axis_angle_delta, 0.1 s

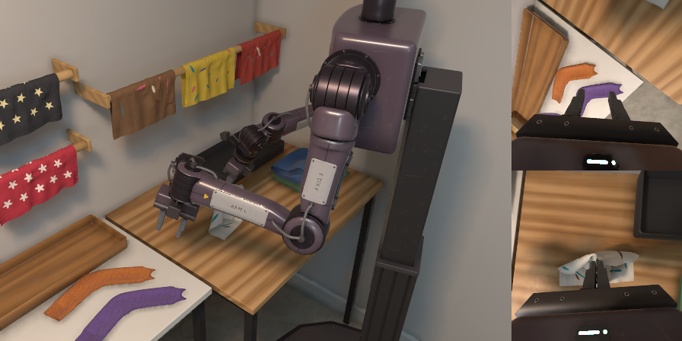R 454 -102 926, 41 -6 -91, -14 -99 0, 2. L 475 248 991, 30 7 -95, -93 -19 -31, 44. Base. Camera -69 1097 1822, 28 -79 -54, -93 -35 3

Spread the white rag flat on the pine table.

right position: 0.0 -0.2 1.8; rotation: 0.34 -0.94 0.00 0.4; gripper: 0.0
left position: 0.0 0.0 0.0
base: 0.0 0.0 0.0
